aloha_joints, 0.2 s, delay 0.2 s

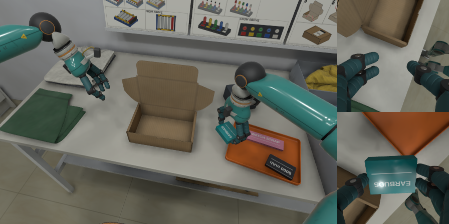R joints 111 71 -77 94 -80 90 10, 542 -243 934, 0 -1 -100, -79 -62 1, 64, tips 0 -42 145, 12 39 147, -12 39 147. L joints 122 77 -85 88 -53 79 -124, 549 200 1029, 1 -43 -90, -94 -32 14, 40, tips 0 29 146, 12 -28 147, -12 -28 147. Torso joints 404. Base. Camera 124 -123 1477, 64 14 -76, 21 -98 -1
[2.137, 1.351, -1.477, 1.533, -0.924, 1.372, -2.156, 0.32, 0.000, 0.029, 0.146, 0.012, -0.028, 0.147, -0.012, -0.028, 0.147, 1.941, 1.240, -1.353, 1.642, -1.394, 1.569, 0.172, 0.51, 0.000, -0.042, 0.145, 0.012, 0.039, 0.147, -0.012, 0.039, 0.147, 0.404, 0.000, 0.000, 0.000]

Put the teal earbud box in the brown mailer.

[2.137, 1.352, -1.477, 1.533, -0.924, 1.371, -2.156, 0.32, 0.000, 0.029, 0.146, 0.012, -0.028, 0.147, -0.012, -0.027, 0.147, 1.981, 1.136, -1.359, 1.600, -1.387, 1.575, 0.736, 0.39, 0.000, -0.029, 0.144, 0.012, 0.028, 0.146, -0.012, 0.028, 0.146, 0.404, 0.000, 0.000, 0.000]
